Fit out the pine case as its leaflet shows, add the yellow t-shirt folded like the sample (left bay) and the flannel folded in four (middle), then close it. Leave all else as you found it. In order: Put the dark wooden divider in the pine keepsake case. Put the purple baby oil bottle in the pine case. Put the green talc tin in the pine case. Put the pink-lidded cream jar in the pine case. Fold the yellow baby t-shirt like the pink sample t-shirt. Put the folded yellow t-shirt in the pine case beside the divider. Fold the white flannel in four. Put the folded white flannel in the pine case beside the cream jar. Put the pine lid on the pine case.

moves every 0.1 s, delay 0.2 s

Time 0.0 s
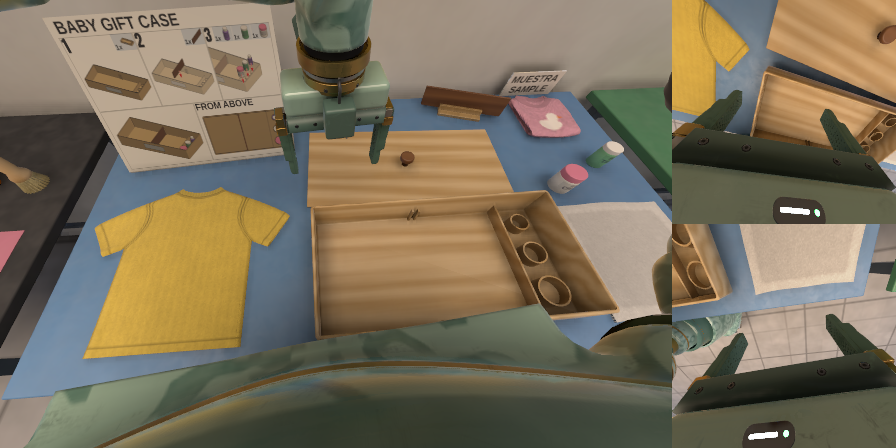C562 R646573256500600500599500515110e598533309 L498568313500600500599500516110e428507296 E491562

hold
E490497
E465491
E432482
E402475
E387471
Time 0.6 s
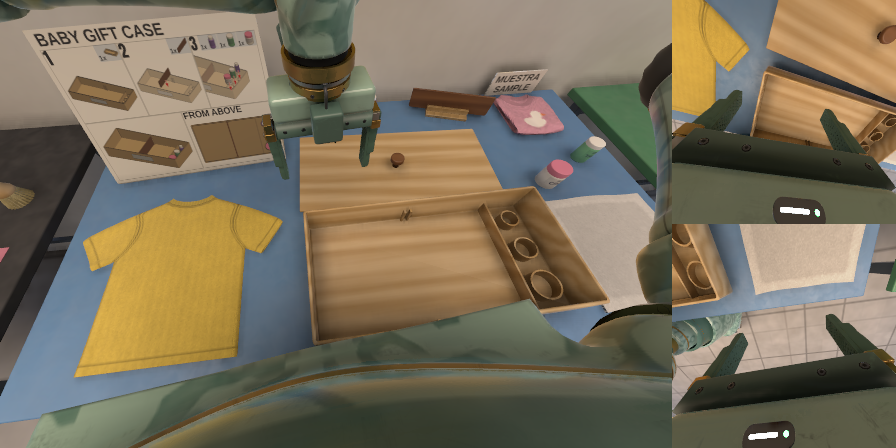C561 R644573268500600500597500523110e592533316 L491569313500600500597500524110e423508290 E486561

E391472
E413477
E447486
hold
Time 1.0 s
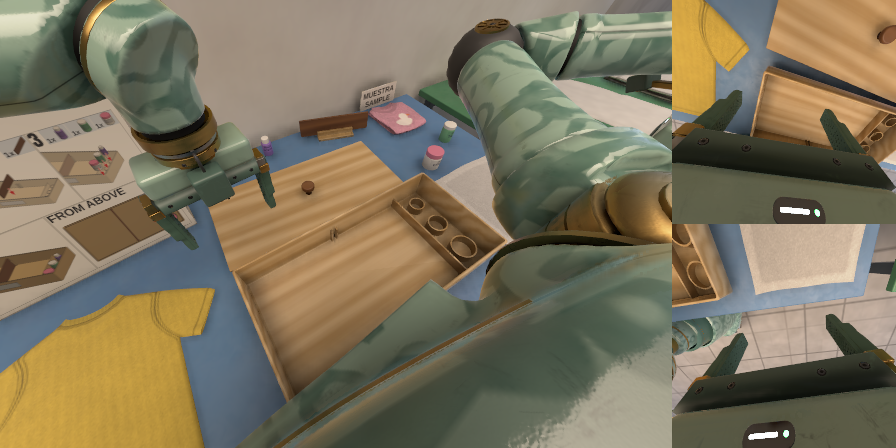C554 R613575328500600500576500564110e545535347 L457571299500600500576500565110e406510248 E460554

hold
hold
hold
hold
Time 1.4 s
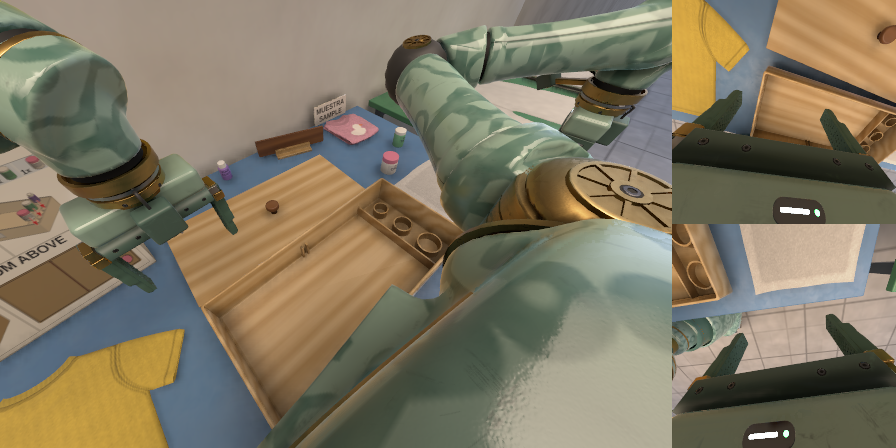C552 R600576341500600500567500574110e529536352 L448571293500600500567500574110e405510235 E452552

hold
L497499495
L493498489
R500499499 L488498482
L484497477
L481497473
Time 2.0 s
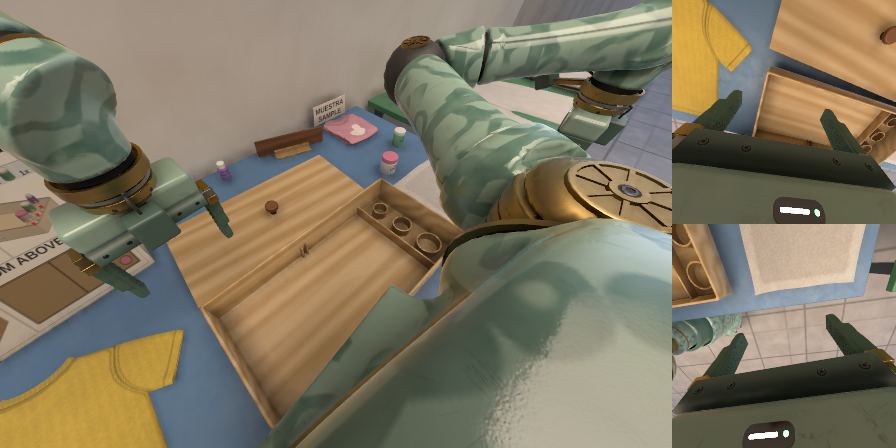C552 R600576342500600500567500574110e529536352 L447571290500600500567500574110e403510233 E452552

L479496470
L478496468
L478496467
L477496467
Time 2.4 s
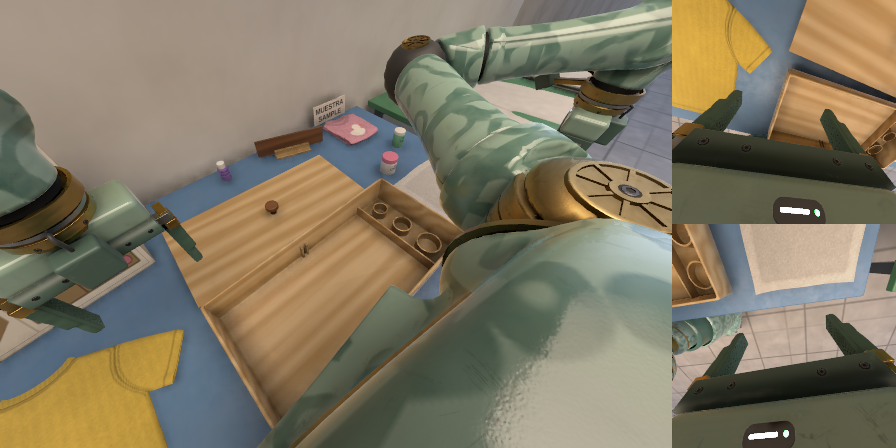C552 R600576341500600500567500574110e529536352 L439570279500600500567500574110e396509221 E452552

L477496468
L478496468
L478496468
L477496468500501501500
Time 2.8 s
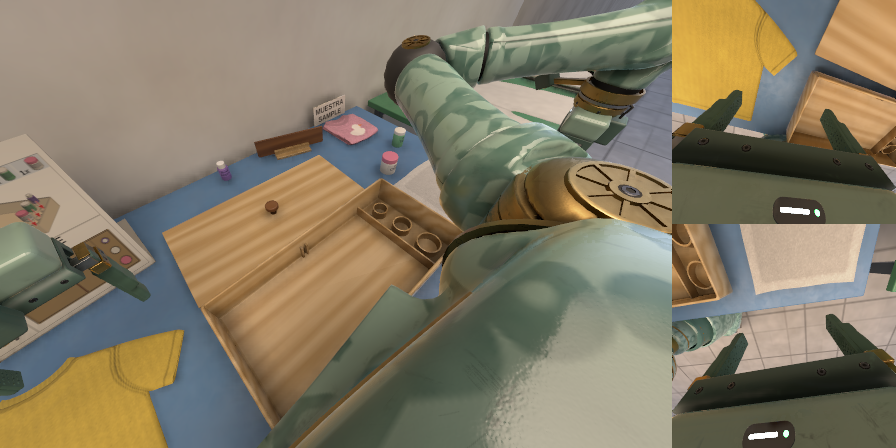C552 R600576341500600500567500574110e529536352 L429568265501600500567500574110e389509205 E452552

L477496469
L480497471
L483497475
L487497481
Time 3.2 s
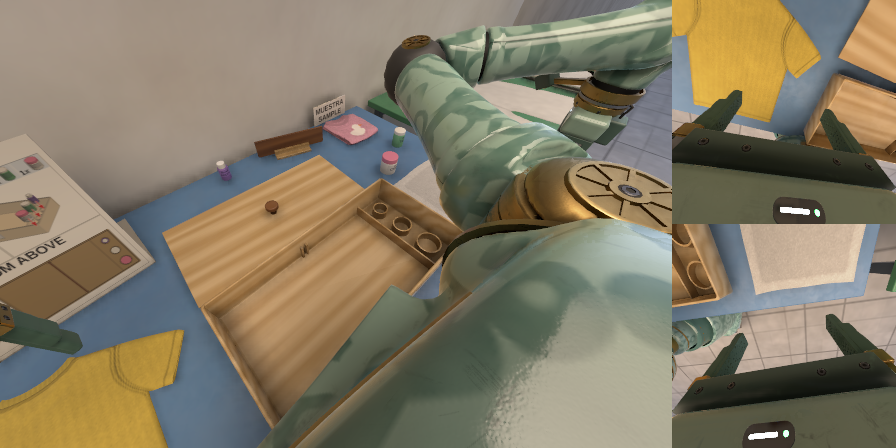C552 R600576341499600500567500574110e529536352 L419567251500600501568499574110e386509187 E452552

L491498487
L496499493
hold
hold
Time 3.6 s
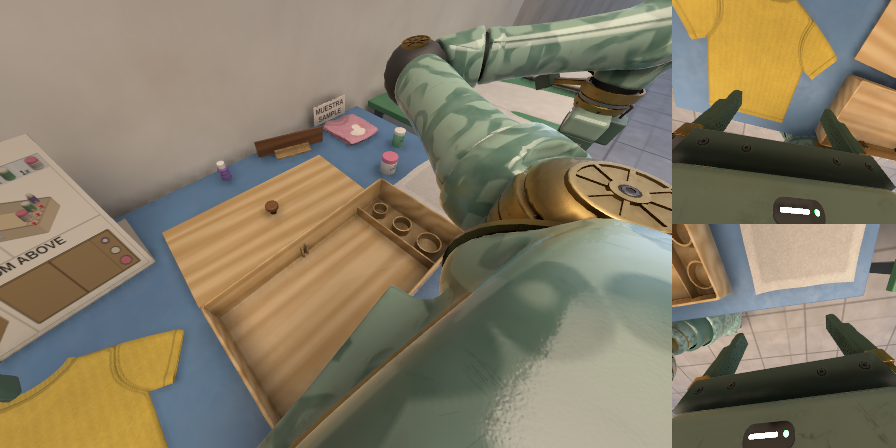C552 R600576341500600500567500574110e529536352 L413566242500600501568500574110e386511175 E452552

hold
R504499500500499499500
R512496500499498496500
R523491501497496491500e507504501
